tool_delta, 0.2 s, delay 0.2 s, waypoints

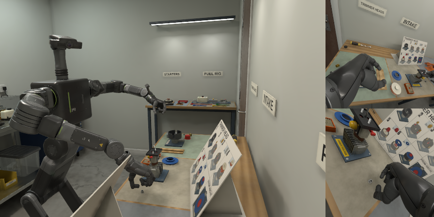R -98 508 841, 0 100 -1, 97 0 26, 11, tips 18 28 106, 18 66 108, 6 43 74, -10 40 66, -21 39 60. L -31 319 1417, -6 58 -81, -100 0 8, 19, tips 15 -23 125, 15 -70 125, 7 -43 74, -9 -40 66, -21 -39 59. Base. Camera 1420, -1 20 98, 100 3 0

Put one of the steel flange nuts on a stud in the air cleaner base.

R501500501500501500501t500500499i500500500m500500500r500500500l500500500 L500501499500500500499t500499500i500500500m500500500r500500500l500500500 B500500500
